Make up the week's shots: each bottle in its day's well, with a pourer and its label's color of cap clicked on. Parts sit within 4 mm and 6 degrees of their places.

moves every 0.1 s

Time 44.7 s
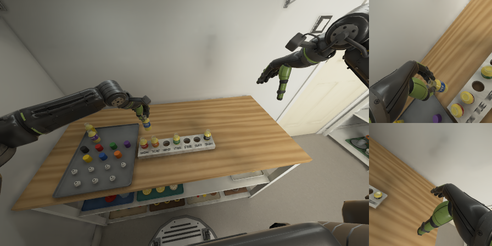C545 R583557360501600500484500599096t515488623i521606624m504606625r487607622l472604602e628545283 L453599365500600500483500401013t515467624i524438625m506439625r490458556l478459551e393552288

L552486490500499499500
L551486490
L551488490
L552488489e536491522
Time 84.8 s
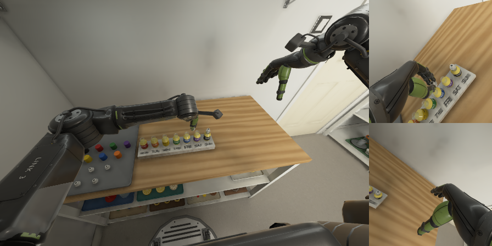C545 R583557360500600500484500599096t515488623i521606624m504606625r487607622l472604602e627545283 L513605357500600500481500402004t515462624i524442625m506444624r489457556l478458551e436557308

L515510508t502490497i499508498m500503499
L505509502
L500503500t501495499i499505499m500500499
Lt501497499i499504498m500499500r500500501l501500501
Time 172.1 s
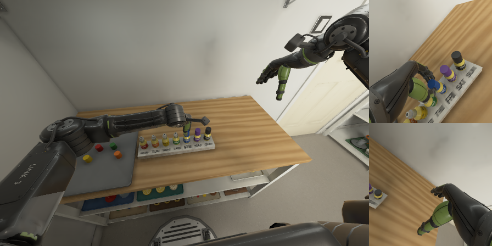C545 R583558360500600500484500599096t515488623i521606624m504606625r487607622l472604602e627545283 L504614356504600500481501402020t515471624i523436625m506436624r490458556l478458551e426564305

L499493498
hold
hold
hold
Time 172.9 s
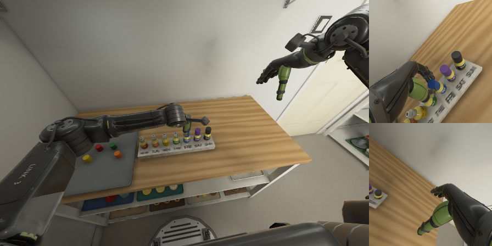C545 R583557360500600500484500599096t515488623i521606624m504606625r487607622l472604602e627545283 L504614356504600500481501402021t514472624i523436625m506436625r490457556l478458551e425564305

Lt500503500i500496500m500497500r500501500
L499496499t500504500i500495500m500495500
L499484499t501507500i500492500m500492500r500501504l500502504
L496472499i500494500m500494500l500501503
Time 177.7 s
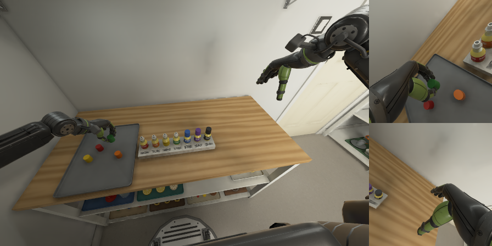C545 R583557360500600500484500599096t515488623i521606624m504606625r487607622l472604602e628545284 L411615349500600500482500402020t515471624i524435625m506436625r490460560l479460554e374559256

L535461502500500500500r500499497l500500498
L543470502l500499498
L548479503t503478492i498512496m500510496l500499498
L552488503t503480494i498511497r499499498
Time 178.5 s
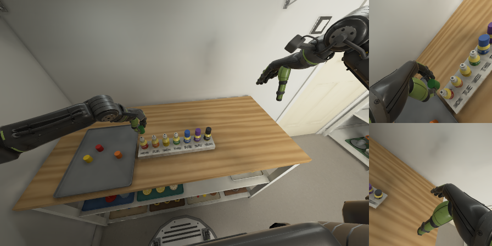C545 R583558360500600500484500599096t515488623i521606624m504606625r487607622l472604602e628545283 L453603351500600500482500402020t515471624i524435625m506435625r490458556l478458551e386556279

L553498502t502485495e530501533
L552499502e534503532
L552499502t502483494e537501531
L552499501500500499500t502481494i499510497m500508497e538500528
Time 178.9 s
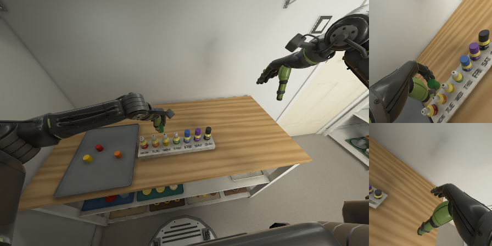C545 R583557360500600500484500599096t515488623i521606624m504606625r487607622l472604602e628545283 L476603353499600500482500402020t515471624i524435625m506436625r490457556l478458551e401556294

L549499501
L537502501
L522508500
L509506499
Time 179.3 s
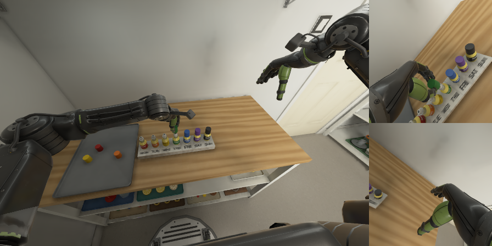C545 R583557360500600500484500599096t515488623i521606624m504606625r487607622l472604602e627545283 L490605354500600500482500402020t515471624i524435625m506436625r490457556l478458551e413557301

hold
hold
hold
L499504499500500498500
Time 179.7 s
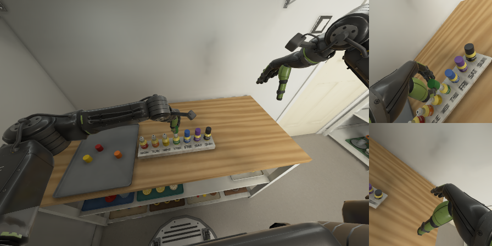C545 R583557360500600500484500599096t515488623i521606624m504606625r487607622l472604602e627545283 L490605354500600500482500402020t515471624i524435625m506436625r490457556l478458551e414558302

L499509498500500497500
L499511498500500497500
L498510498
L498510499500500499500
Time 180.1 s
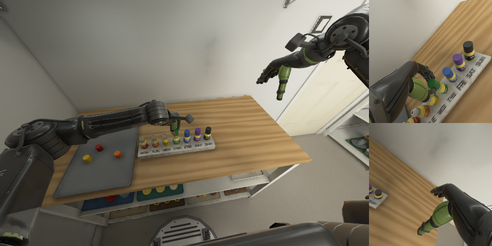C545 R583557360500600500484500599096t515488623i521606624m504606625r487607622l472604602e627545283 L490610354504600500482500402020t515471624i524435625m506436625r490457556l478458551e413561301

L499509499
L499509499
L500509499
L500509499
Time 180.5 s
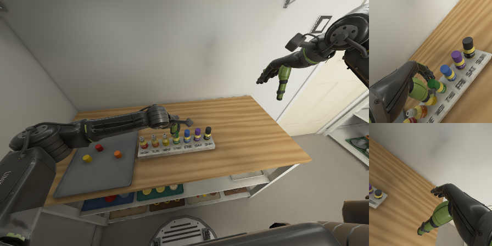C545 R583557360500600500484500599096t515488623i521606624m504606625r487607622l472604602e627545283 L490614354504600499482500402020t515471624i524435625m506436625r490457556l478458551e413564300

L499508498
L499508498t503480494i498511497
Lt503477493i497512497m500509497
L499502499t503475491i497513496m499510496
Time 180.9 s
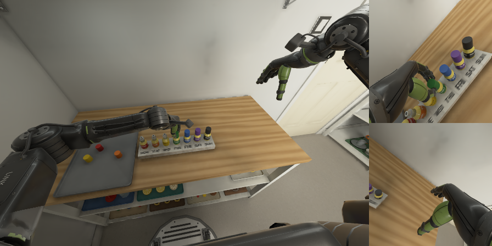C544 R583557360500600500484500599096t515488623i521606624m504606625r487607622l472604602e627545284 L490615354504600500482501402020t515471624i524436625m506436624r490457556l478458551e413565301

L499498499t504473490i497514495m499511496e500495501
L499495499
L499492498
Lt503481494i499511497m501507497
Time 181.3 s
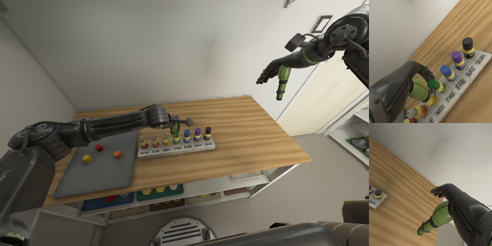C545 R583557360500600500484500599096t515488623i521606624m504606625r487607622l472604602e627545283 L490613353504600499482500402020t515471624i523435625m505436625r490457556l478458551e413563300

Lt502483495i499510497m501507498
Lm500506498
Lt502484495m500506498
Lt501485496
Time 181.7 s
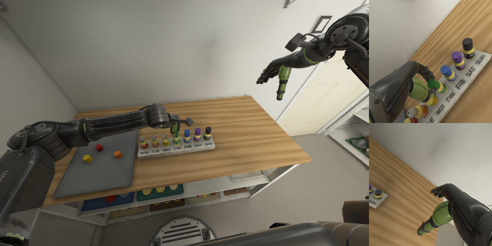C545 R583557360500600500484500599096t515488623i521606624m504606625r487607622l472604602e627545283 L490613353504600499482500402021t516471624i524435625m506435625r490457556l478458551e413563300

L499500499i499509497
L499503499t501488497i499507498m500505498
L499503499t501496499i500502500m500502500
L499501499t501501500i500498500m500499500
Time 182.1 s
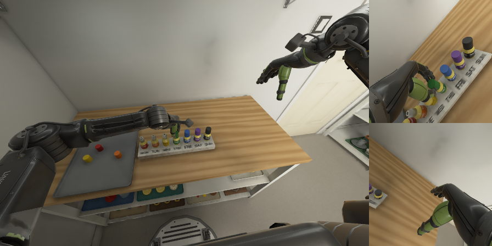C545 R583557360500600500484500599096t515488623i521606624m504606625r487607622l472604602e627545283 L490614354504600500482500402022t515472624i524435626m506435625r490457556l478458551e413564300

Lt501503500i500496500m500497500
L499496499t500504500i500495500m500495500
L499484499t500507500i499493500m500492500r500502504l500502504
L496472498t499505500m500494500l500501503
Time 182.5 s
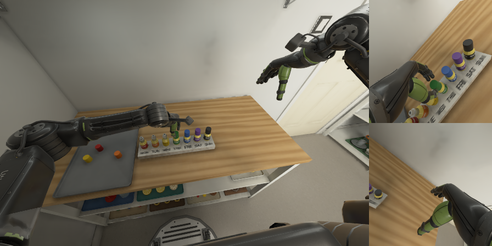C545 R583557360500600500484500599096t515488623i521606624m504606625r487607622l472604602e627545283 L490612354504600499482500402031t516476624i524430625m506430625r490457556l478459551e413562300

L481472495i500497500r500502507l501502506
L465479492e471486485
L454490490r500500504l500500503
L449501489500500501500r500500502l500500502
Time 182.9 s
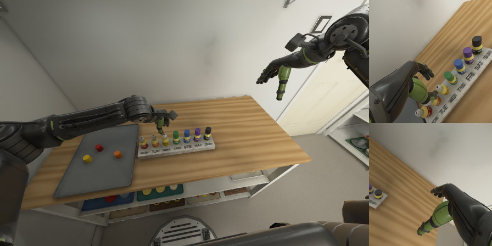C545 R583557360500600500484500599096t515488623i521606624m504606625r487607622l472604602e627545283 L475603350504600500482501402038t515479624i524427625m506427625r490459563l478460557e401557294

L447506489r500500502l500500502
L448506489r500500502
L449506488e468498464
L448506488500500501500e470496462
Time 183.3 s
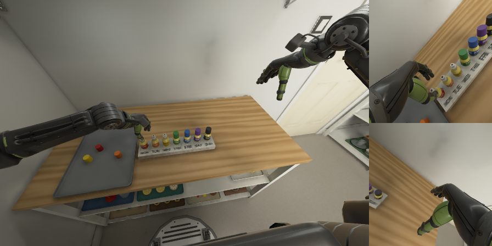C545 R583557360500600500484500599096t515488623i521606624m504606625r487607622l472604602e628545283 L453606345503600500482501402038t515480624i524427625m506427625r490459566l478461559e386558279

L448505489e474496462
L447506488
L448506488500500501500
L448506488
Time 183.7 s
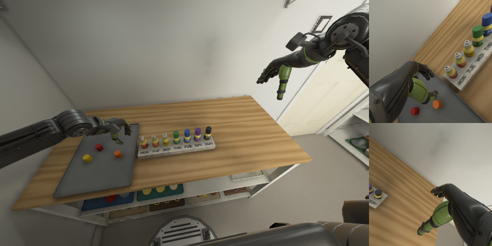C545 R583557360500600500484500599096t515488623i521606624m504606625r487607622l472604602e628545284 L431609340502600500482501402038t515480624i524427625m506427625r490459566l478461559e376557261

L448506489
L448506489
L448505489500500501500
L448505488
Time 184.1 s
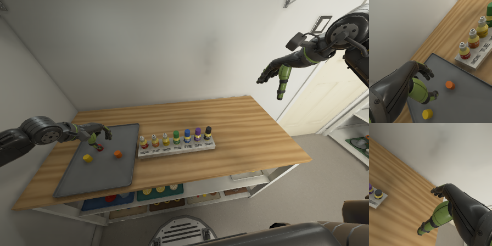C545 R583557360500600500484500599096t515488623i521606624m504606625r487607622l472604602e628545284 L411611336501600500482501402038t515480624i524427625m506427625r490459566l478461559e371556246

L449506488
L449507488500500501500
L451510489
L457514490
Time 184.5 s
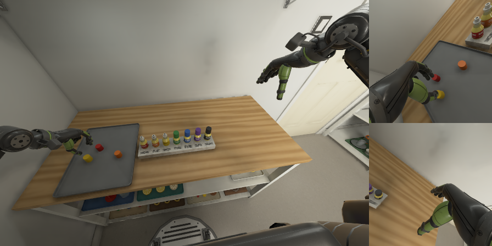C545 R583557360500600500484500599096t515488623i521606624m504606625r487607622l472604602e628545284 L387616331501600500482500402038t515480624i524427625m506427625r490459566l478461559e370555236

L474518493e499497496
L490520497500500501500e500498502
L499512499e501503503
L501505499e500503501
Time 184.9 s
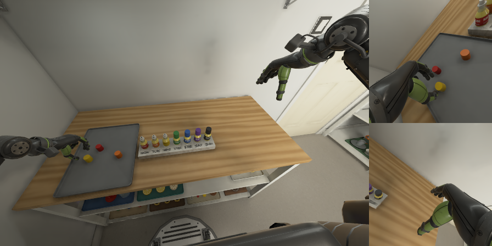C545 R583557360500600500484500599096t515488623i521606624m504606625r487607622l472604602e628545284 L382623330500600500482500402038t515480624i524427625m506427625r490459566l478461559e370555235

hold
hold
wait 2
L501499499
L502499499
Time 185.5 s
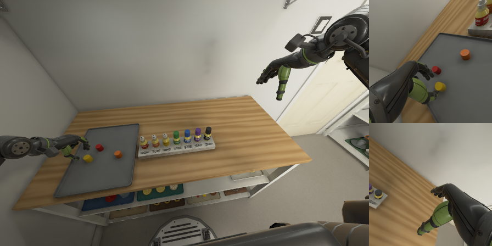C545 R583557360500600500484500599096t515488623i521606624m504606625r487607622l472604602e628545284 L382623330500600500482500402038t515480624i524427625m506427625r490459566l478461559e370555235

hold
hold
hold
L500507499
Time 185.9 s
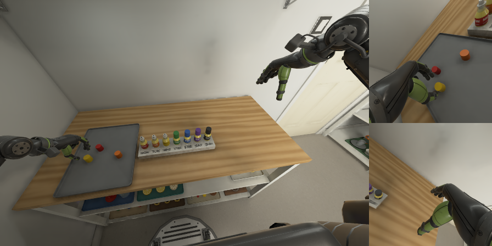C545 R583557360500600500484500599096t515488623i521606624m504606625r487607622l472604602e628545284 L383623330500600500482500402038t515480624i524427625m506427625r490459566l478461559e370555235

L500515498
L500517497
L499514498t500494500i500506500m500506500
L500513498t500497500i500502500m500501500
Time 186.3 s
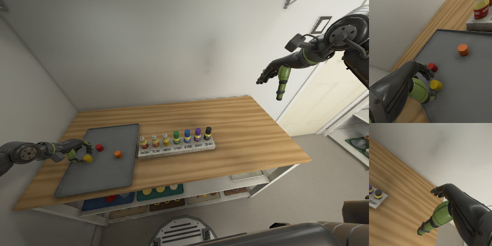C545 R583557360500600500484500599096t515488623i521606624m504606625r487607622l472604602e628545284 L382631330500600500482500402033t515477624i524429626m506429625r490459566l478461559e370557236

L500510499t501488498i499506499m500506499r500500499l500500499
L500505499t500496500i500506500m500505500r500500501l500500501
L501501499i500505500m500505500
Lt500504501i500499500m500504500
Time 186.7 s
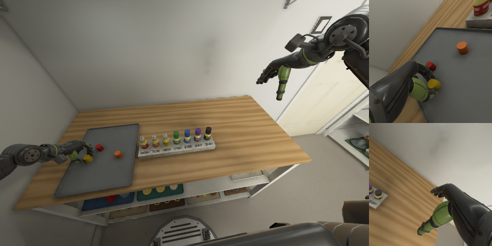C545 R583557360500600500484500599096t515488623i521606624m504606625r487607622l472604602e628545284 L383633330500600500482500402024t515473624i524434626m506434625r490459566l478461560e370558237

Lt501495499i499502499m500502499r500500499l501500500
Lt502483495i499507498m500506498r500500497l501500497
Lt502480494i499510498m499508497
Lt501486496i499508498m499507497r500500497
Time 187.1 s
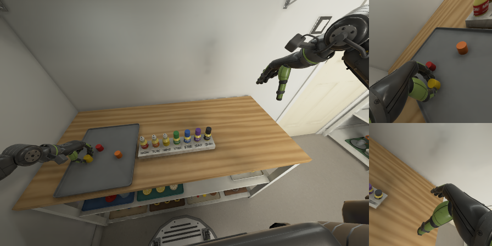C545 R583557360500600500484500599096t515488623i521606624m504606625r487607622l472604602e628545284 L383633330500600500482500402021t516470624i524434625m506435625r490459564l479461557e370558237

Lt501485495i499510497m499508496r500500497l501500497
L500497499r500500497
L501485500t501483495i499510497m500509497r500500497
L505471501m500508498r500500497l500500498
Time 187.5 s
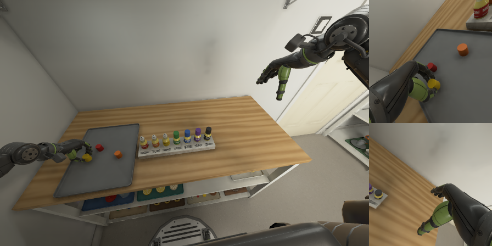C545 R583557360500600500484500599096t515488623i521606624m504606625r487607622l472604602e628545284 L383629330500600500482500402020t515471624i524435625m506436624r490460560l480461555e370557236

L514461503
L524459505r500499497l500500498
L536466508
L545476509t502481494i498510497m500509496l500499498
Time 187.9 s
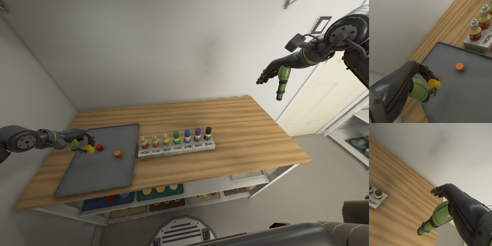C544 R583557360500600500484500599096t515488623i521606624m504606625r487607622l472604602e628545284 L395614333500600500482500402020t515471624i524435625m506436625r491459557l479460553e370555237

L549483511t502480494i498511497r499499499
L551487511t502477492i498513496m500511495r499499499e504499528
L551489511t503474491i498514496m500512495l500499499
L551489510r500499499
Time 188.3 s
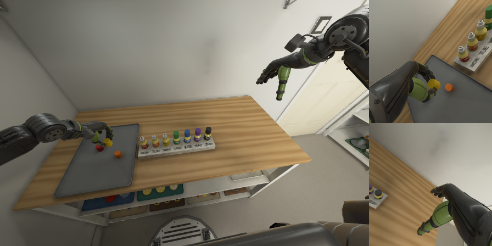C545 R583557360500600500484500599096t515488623i521606624m504606625r487607622l472604602e628545284 L417609338500600500482500402020t515471624i524436625m506436625r490458557l478459551e371555248

L551490510
L551489510t502478492i498512496m500510496r500499499l500499500
L550490510t502481494i498510497m500509497e517499540
L551489510501500499500t502485495i498509497m500507497e521498541
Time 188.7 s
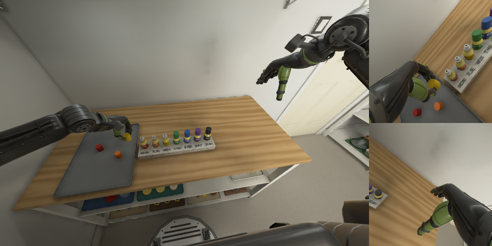C545 R583558360500600500484500599096t515488623i521606624m504606625r487607622l472604602e628545283 L439605343499600500482500402020t515471624i524435625m507436625r490457556l478458551e377556265

L551489510t502485496e524498541
L551490510t501486496i498508498
L550490510t501484496
L551490510t502482495i499509498
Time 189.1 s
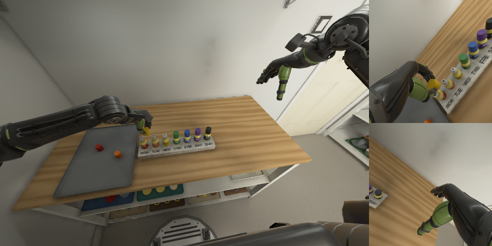C545 R583557360500600500484500599096t515488623i521606624m504606625r487607622l472604602e628545283 L461601348500600500482500402021t515472624i523435625m507436625r490457556l478458551e388555282

L549494510
L544499509e535498530
L529509505
L513516502t502484495i498509497
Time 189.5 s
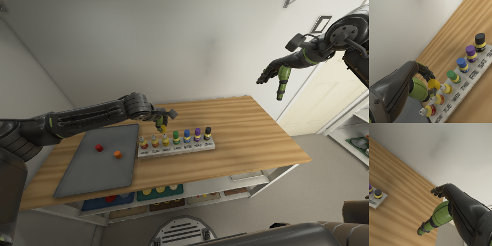C545 R583558360500600500484500599096t515488623i521606624m504606625r487607622l472604602e627545283 L476603352499600500482500402020t515471624i524435625m507436625r490457556l478458551e401555294

L503512499
Lt502485496m499506498
L499500499
Lt502484495m500507497
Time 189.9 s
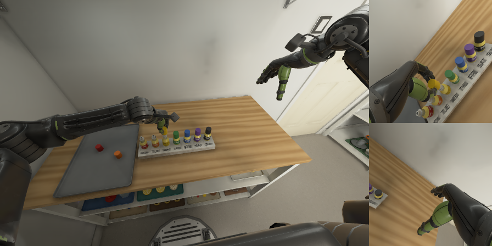C545 R583557360500600500484500599096t515488623i521606624m504606625r487607622l472604602e628545283 L477605352500600500482500402021t515471624i524435625m506436625r490457556l478458551e403557295

hold
hold
Lt502483495i498510497
L498499498t502482495
